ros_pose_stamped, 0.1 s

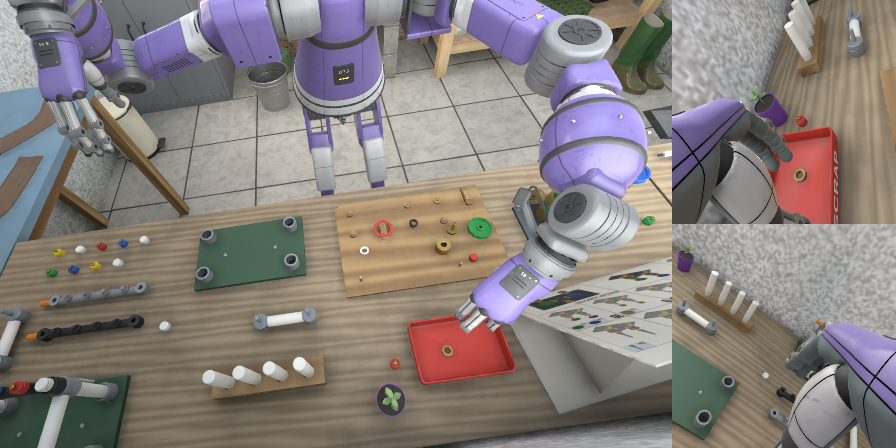R 295 -437 317, 0 1 -100, 100 0 0, 96, tips 15 -12 123, 21 106 124, 4 106 125, -13 107 122. L 654 138 102, 0 1 -100, -48 88 0, 53, tips 15 -13 125, 24 -81 125, 6 -81 126, -10 -40 65. Base. Camera 792 -78 663, -53 -1 -85, 14 99 -9
right_pose: {position: {x: 0.2950, y: -0.4371, z: 0.3169}, orientation: {x: -0.707, y: -0.707, z: -0.001, w: 0.002}}
right_gripper: {position: 0.0960}
right_thumb: {thumb_x: 0.0149, thumb_y: -0.0120, thumb_z: 0.1231}
right_index: {index_x: 0.0211, index_y: 0.1056, index_z: 0.1242}
right_middle: {middle_x: 0.0039, middle_y: 0.1063, middle_z: 0.1253}
right_ring: {ring_x: -0.0126, ring_y: 0.1067, ring_z: 0.1216}
left_pose: {position: {x: 0.6537, y: 0.1382, z: 0.1024}, orientation: {x: -0.249, y: 0.969, z: 0.003, w: 0.002}}
left_gripper: {position: 0.0527}
left_thumb: {thumb_x: 0.0150, thumb_y: -0.0130, thumb_z: 0.1246}
left_index: {index_x: 0.0238, index_y: -0.0807, index_z: 0.1253}
left_middle: {middle_x: 0.0062, middle_y: -0.0805, middle_z: 0.1257}
left_ring: {ring_x: -0.0099, ring_y: -0.0401, ring_z: 0.0646}
base: {forward: 0.0000, left: 0.0000, turn_left: 0.000}

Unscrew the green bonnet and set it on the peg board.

right_pose: {position: {x: 0.2951, y: -0.4373, z: 0.3167}, orientation: {x: -0.707, y: -0.707, z: -0.001, w: 0.002}}
left_pose: {position: {x: 0.6182, y: 0.1840, z: 0.1260}, orientation: {x: -0.073, y: 0.997, z: 0.003, w: -0.001}}
left_gripper: {position: 0.0536}
left_thumb: {thumb_x: 0.0149, thumb_y: -0.0126, thumb_z: 0.1247}
left_index: {index_x: 0.0239, index_y: -0.0817, index_z: 0.1252}
left_middle: {middle_x: 0.0061, middle_y: -0.0815, middle_z: 0.1257}
left_ring: {ring_x: -0.0099, ring_y: -0.0402, ring_z: 0.0656}
base: {forward: 0.0000, left: 0.0002, turn_left: 0.000}
